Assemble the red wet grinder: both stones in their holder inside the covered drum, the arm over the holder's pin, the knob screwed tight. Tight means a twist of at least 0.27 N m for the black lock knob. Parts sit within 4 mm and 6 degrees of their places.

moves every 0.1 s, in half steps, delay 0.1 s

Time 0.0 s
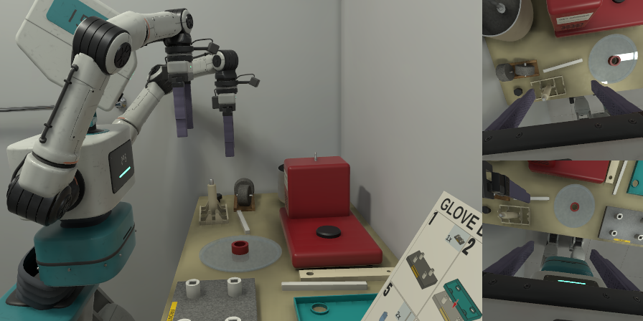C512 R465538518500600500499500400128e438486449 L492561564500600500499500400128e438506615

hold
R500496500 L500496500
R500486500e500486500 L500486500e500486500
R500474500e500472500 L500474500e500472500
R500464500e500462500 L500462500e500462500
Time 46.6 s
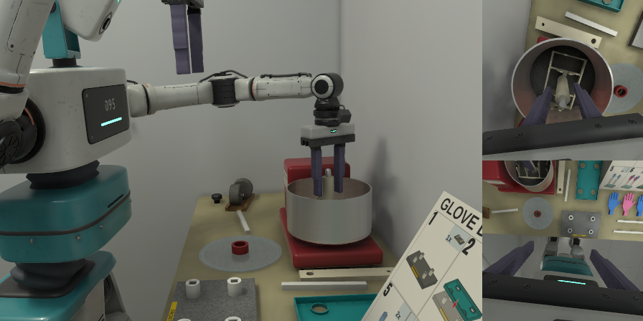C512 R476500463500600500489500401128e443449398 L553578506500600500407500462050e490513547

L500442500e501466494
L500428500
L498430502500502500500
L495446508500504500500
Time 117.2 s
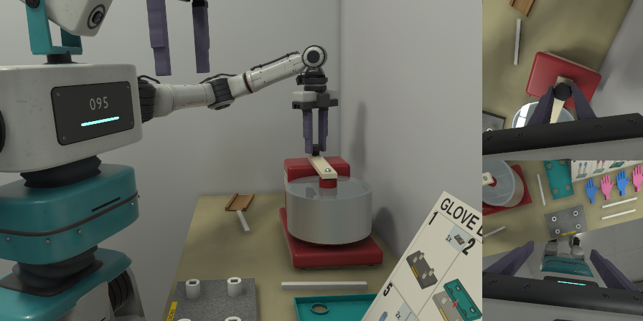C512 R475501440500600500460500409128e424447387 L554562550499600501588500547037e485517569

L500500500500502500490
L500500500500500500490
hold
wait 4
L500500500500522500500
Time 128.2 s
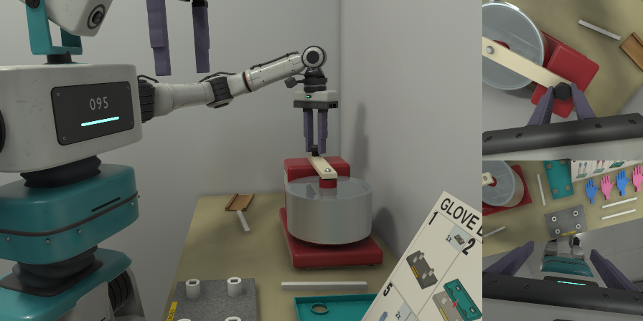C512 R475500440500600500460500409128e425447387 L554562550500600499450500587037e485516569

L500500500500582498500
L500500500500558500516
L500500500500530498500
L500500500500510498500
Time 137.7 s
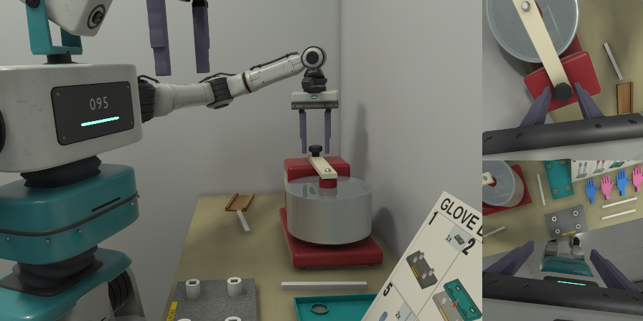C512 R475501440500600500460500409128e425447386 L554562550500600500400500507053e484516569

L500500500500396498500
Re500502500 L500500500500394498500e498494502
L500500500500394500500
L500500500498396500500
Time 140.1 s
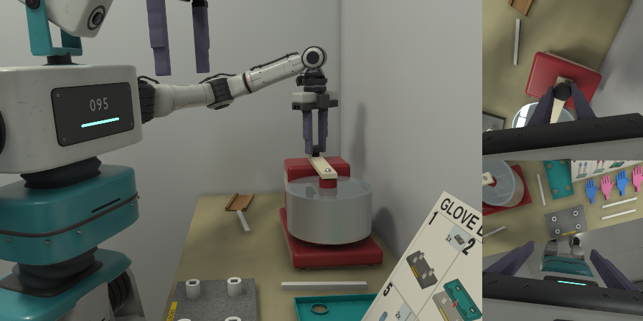C512 R475501440500600500460500409128e425448387 L554562550500600500589500546037e485517569

hold
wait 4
L500500500500524500500
L500500500500552500500
L500500500500578500500
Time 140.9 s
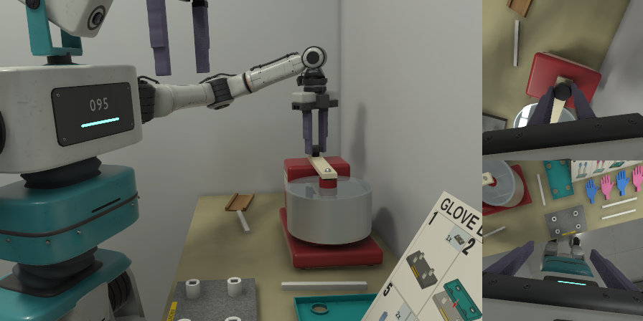C512 R475501440500600500460500409128e425448386 L554562550500600500594500534037e485517569

L500500500500598500500
L500500500500608502500e500496502
L500500500500608502500
L500500500502608500500
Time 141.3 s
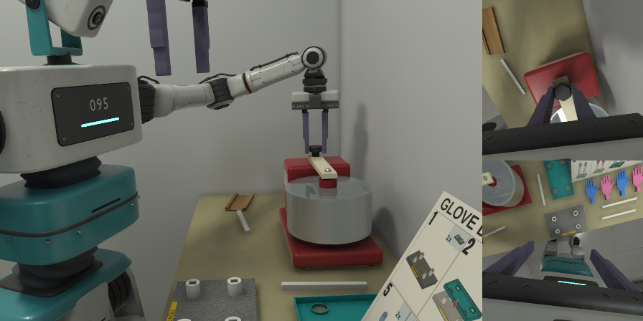C512 R475500440500600500460500408128e425448386 L554562550500600500592500461037e485516569

L500500500502608500500
L500500500502608500500
L500500500502608500500
L500500500502608500500
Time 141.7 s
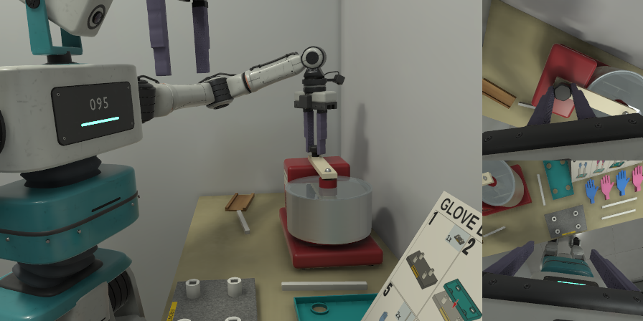C512 R475501440500600500460500409128e425448386 L554562550500600500533500406037e484517569

L500500500502604500500
L500500500502586500500
L500500500502568500500
Re500502500 L500500500502560500500e500494500
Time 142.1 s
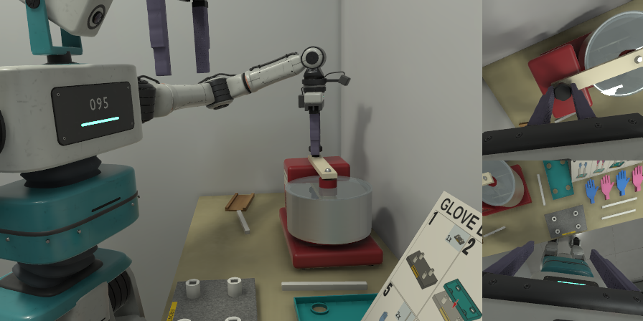C512 R475501440500600500460500409128e425448386 L554562550500600500463500407037e484517569

L500500500502556500500
L500500500502556500500
L500500500502558500500
L500500500502556500500
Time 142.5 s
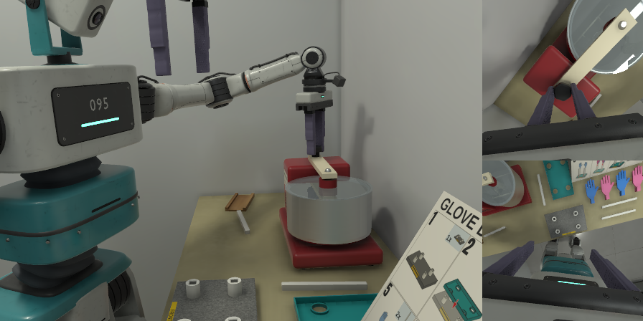C512 R476500440500600500460500409128e425448386 L554562550500600500426500432037e484516570

L500500500502556500500
L500500500502556500500
L500500500502556500500
L500500500502558498500
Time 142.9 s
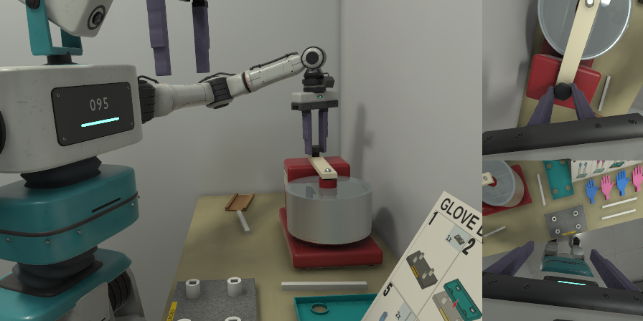C512 R475500440500600500460500409128e425448386 L554562550500600500406500465037e484516569

L500500500502558498500
L500500500502556500500
L500500500500556500500
L500500500500556498500
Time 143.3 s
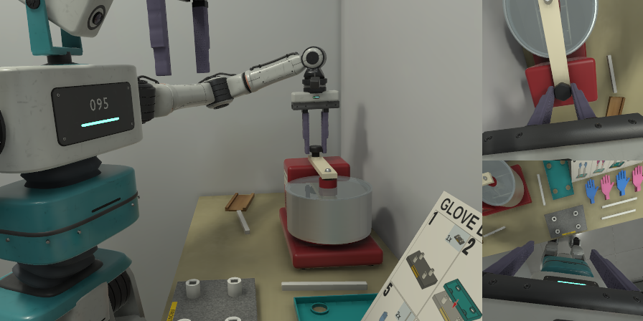C512 R475501440500600500460500409128e425448386 L554562550500600500401500514037e484516569

L500500500500556498500
L500500500500556500500
L500500500500558500500
L500500500500558498500
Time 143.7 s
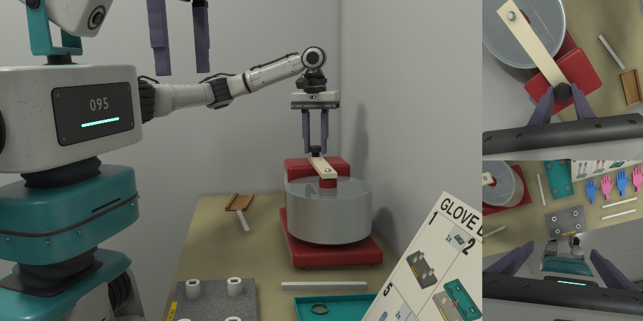C512 R475501440500600500460500409128e425448386 L554562550500600500416500554037e485517569

L500500500500556500500e498494504
Re494498503 L500500500500556500500
L500500500500556500500
L500500500500556500500
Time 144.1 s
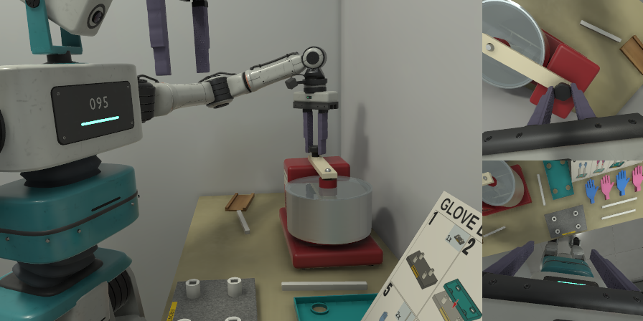C512 R475501440500600500460500409128e425447387 L554562550500600500443500582037e485516569

L500500500500558500500
L500500500500560500500e498494504
L500500500500492500500
hold
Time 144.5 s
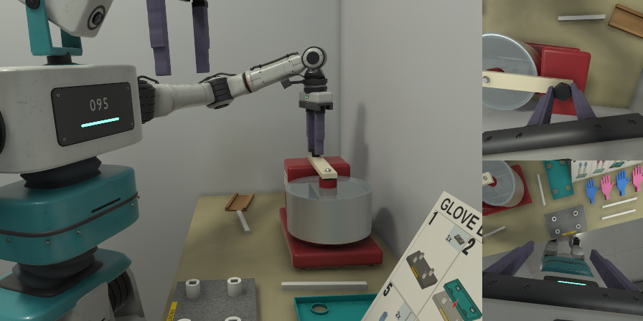C512 R475500440500600500460500408128e424447387 L554562550500600500481500598037e485516569

hold
hold
hold
L500500500500508500500
L500500500500520500500
